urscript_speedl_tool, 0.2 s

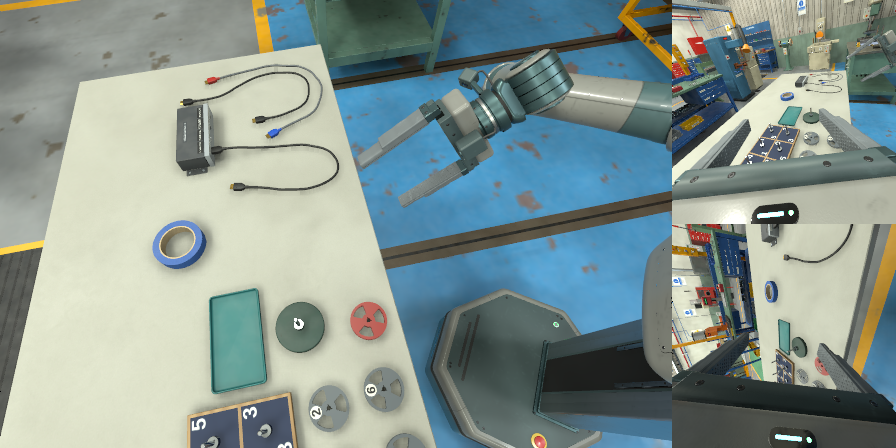R 76 484 336, -79 55 -27, 58 81 -5, 128. L 23 407 -243, -57 28 77, 81 3 59, 128. Camera 710, -3 89 46, 100 3 0

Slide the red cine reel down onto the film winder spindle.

speedl(in_tool([-0.190, 0.015, 0.129, -0.44, 0.10, -1.42]), a=5) # right
rq_move(0) # right
speedl(in_tool([0.000, 0.000, 0.000, 0.00, 0.00, 0.00]), a=5) # left
rq_move(0) # left
